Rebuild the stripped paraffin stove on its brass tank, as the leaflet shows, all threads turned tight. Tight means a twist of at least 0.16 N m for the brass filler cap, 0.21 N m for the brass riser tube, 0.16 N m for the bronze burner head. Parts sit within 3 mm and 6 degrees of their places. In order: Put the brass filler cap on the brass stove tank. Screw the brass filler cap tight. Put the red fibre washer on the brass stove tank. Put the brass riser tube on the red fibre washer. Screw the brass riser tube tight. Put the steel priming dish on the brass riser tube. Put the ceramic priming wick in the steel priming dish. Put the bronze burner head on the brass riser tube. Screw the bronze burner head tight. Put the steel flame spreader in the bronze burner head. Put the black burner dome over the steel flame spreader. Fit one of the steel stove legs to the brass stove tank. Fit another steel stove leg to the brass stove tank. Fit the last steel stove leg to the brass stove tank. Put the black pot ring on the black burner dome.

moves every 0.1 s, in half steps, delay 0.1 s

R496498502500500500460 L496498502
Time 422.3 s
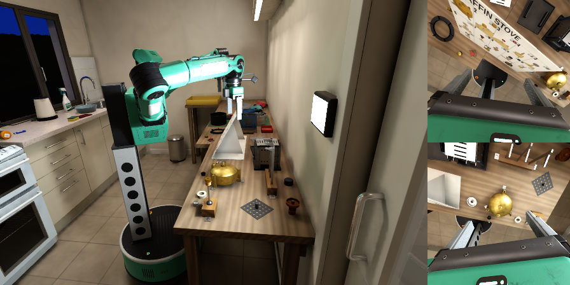C521 R520561490499600501526501403110e448514431 L511550594500600499526499403110e466510674

R496498502500500500460 L491504515
R498498500500500500460 L483514533
R498498502500500500460 L471526561
L461536585500498500500
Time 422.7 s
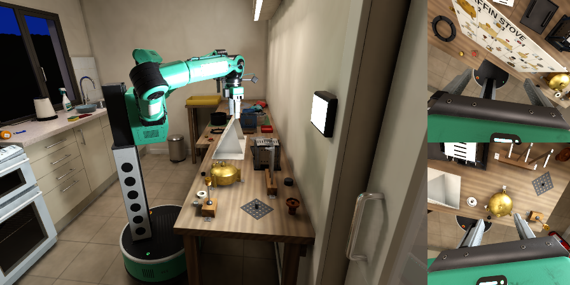C521 R520561490499600501526501403041e448514432 L508553601500600499526499403110e464512682

L452542602500496500500e451528594
L448546608500494500500e441530597
L446548609500494500500e435538595
R496498500 L446550609500494502500e429544592
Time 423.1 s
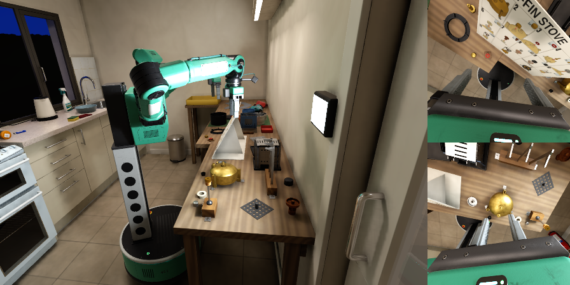C521 R520561490499600501526501403040e448514431 L498563623501600499530499405110e451519703

L449548610e423546586
L449548610500496500500e416550581
L447548611502494500500e410552575
L447548611502494500500e403550566
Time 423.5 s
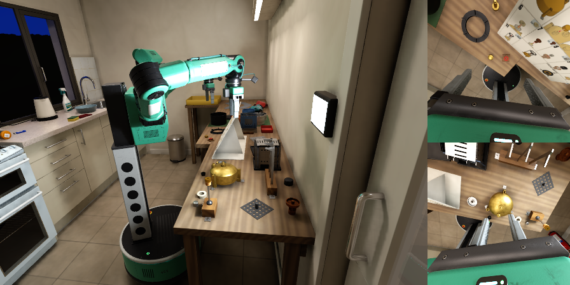C521 R520561490499600501526501403040e448514431 L487574647500600499533499406110e432530721

L449548610500494500500e396552558
L449548610500494502500
L448548608502494502500
L448550608502494500500
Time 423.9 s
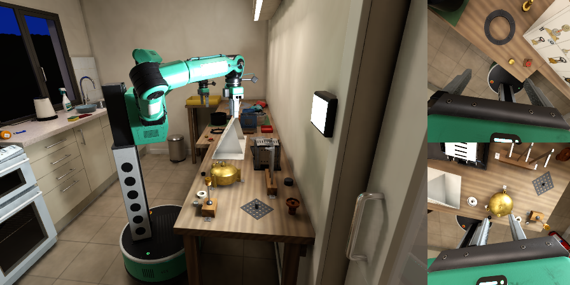C521 R520561491499600501526501403040e448514431 L476585671500600499537499407110e408542733

L450548606
L452546602500496500500
L459538588
L467530569
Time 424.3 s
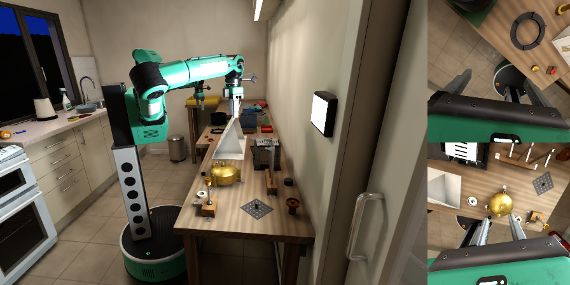C521 R519561491499600501526501403040e448514431 L466596693500600499540499408110e385554736

L478520548502498500500
L484512529
L491504515
R498498498
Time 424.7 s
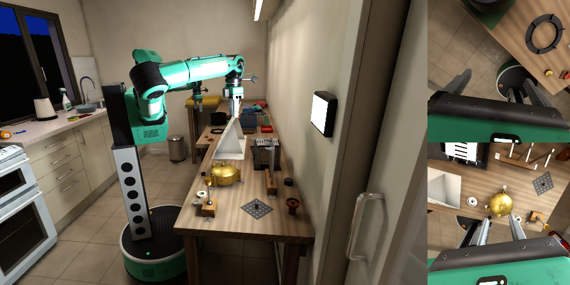C521 R520561491499600501526501403040e448514432 L463599700500600500541499409110e378556736

hold
hold
hold
hold
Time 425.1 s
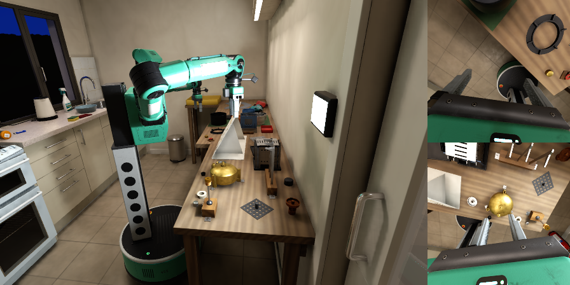C521 R520561491499600501526501403040e448514432 L463599700500600500541500409110e378556736

R496498498 L498498498
R494498498
hold
hold
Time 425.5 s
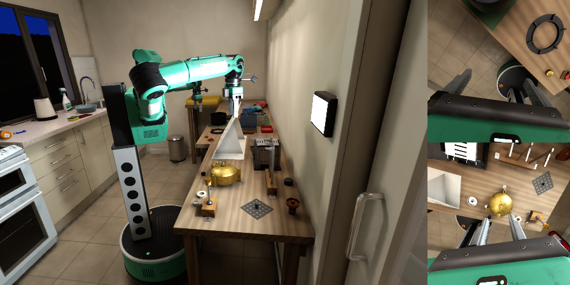C521 R519561490499600501526501403040e448514431 L463599700500600500541500409110e378556736

hold
hold
R498496498
R496496494500502498500
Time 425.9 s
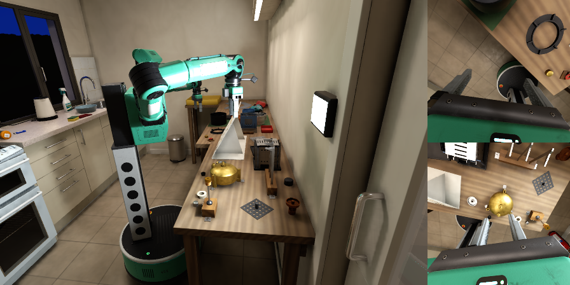C521 R519560490499600501526501403040e448514431 L463599700500600500541500409110e378556736

R495494492502502498500
R493492489502502498500 L496498498
R493492487502504500500
R491490485504506500500e485506493
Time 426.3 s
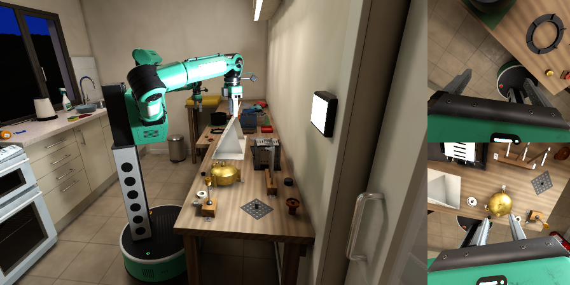C521 R518559488500600502524502403040e446516430 L463599700500600500541500409110e378556736

R491490483504506498500e483508491
R490488481506506498500e483514487
R488488479506506498500e483518487
R488488477506506498500e483524485
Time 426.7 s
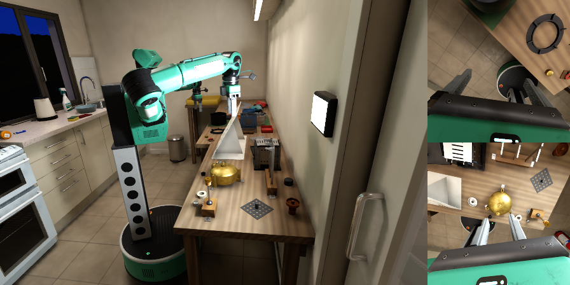C521 R517557484502600506519506402040e442519427 L463599700500600500541500409110e378556736

R488490477506506498500e483526485
R486490479508508497500e483526485
R486490479508508497500
R486490479508506497500 L498498500
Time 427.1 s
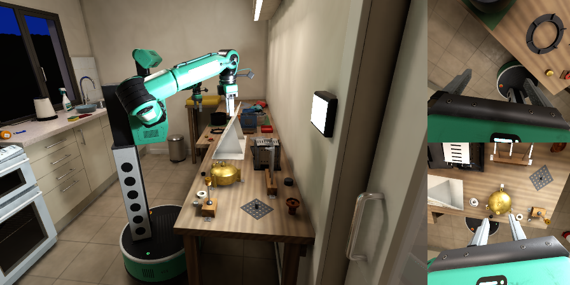C521 R514555480505599512514511402040e438526423 L463599700500600500541500409110e378556736

R486490481510506497500
R487490483510504497500
R487492485510504499500e497540488
R487494487510504499500e499544488
